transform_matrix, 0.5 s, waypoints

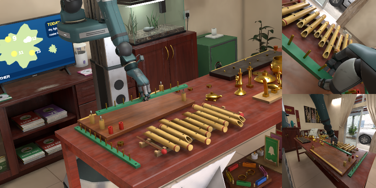R -14 602 886, -4 -6 -100, -4 100 -6, 16, tips 16 30 124, 24 62 125, 6 61 125. Base. Camera 758 2110 1551, -42 -83 -36, -87 48 -10
matrix: -0.999 -0.036 -0.037 -0.014 -0.034 0.998 -0.061 0.602 0.039 -0.060 -0.997 0.886; gripper: 0.016; thumb: 0.016 0.030 0.124; index: 0.024 0.062 0.125; middle: 0.006 0.061 0.125
base: 0.000 0.000 0.000

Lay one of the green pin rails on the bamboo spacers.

matrix: -0.999 -0.036 -0.038 -0.014 -0.034 0.998 -0.056 0.602 0.040 -0.055 -0.998 0.876; gripper: 0.002; thumb: 0.018 0.050 0.117; index: 0.022 0.051 0.121; middle: 0.005 0.052 0.121
